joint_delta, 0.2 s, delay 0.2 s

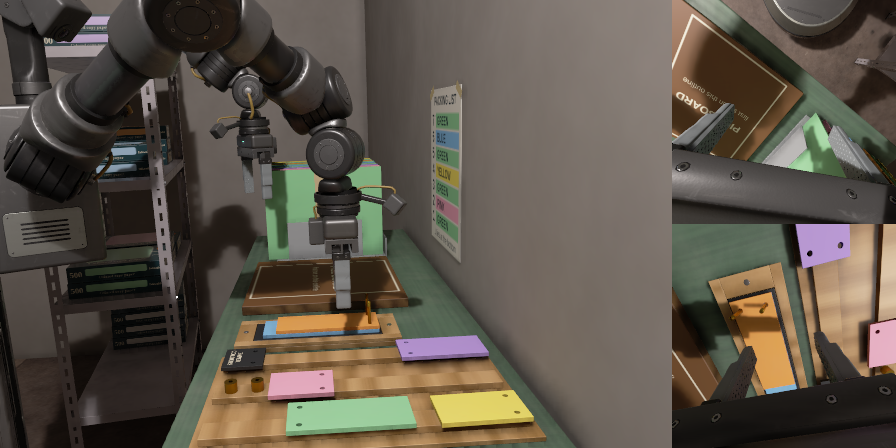R joints -34 130 15 113 -54 19 -18, 437 -475 86, 0 0 -100, -41 -91 0, 68. L joints 142 -13 -129 96 -31 45 -155, 455 -47 192, 0 0 -100, 0 100 0, 110. Torso joints 612. Base. Camera 87 -1175 349, 43 88 -20, 89 -45 -4

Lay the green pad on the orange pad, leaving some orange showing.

R651397362474422495337500 L501500500500500500500500 B500500500
